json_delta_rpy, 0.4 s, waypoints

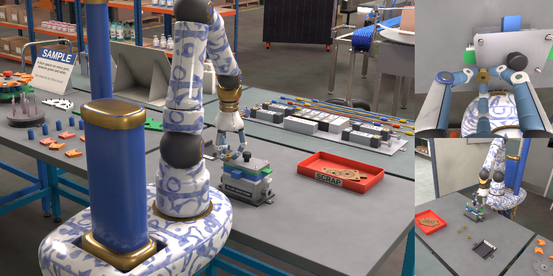R 373 83 134, 0 0 -100, -55 -84 0, 22, tips 0 -20 147, 17 8 147, -17 9 147. Base. Camera -877 -814 784, 73 58 -36, 62 -78 1

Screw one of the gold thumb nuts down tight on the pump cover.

{"arm": {"position": {"x": 0.6, "y": 0.0, "z": 4.0}, "rotation": {"roll": 0.0, "pitch": 0.0, "yaw": 46.0}, "grip": 0.20, "thumb": {"thumb_x": 0.0, "thumb_y": -2.8, "thumb_z": -0.9}, "index": {"index_x": 2.4, "index_y": 2.5, "index_z": -1.0}, "middle": {"middle_x": -1.5, "middle_y": 1.0, "middle_z": 0.0}}, "base": {"forward": -0.2, "left": 0.1, "turn_left": 0.0}}
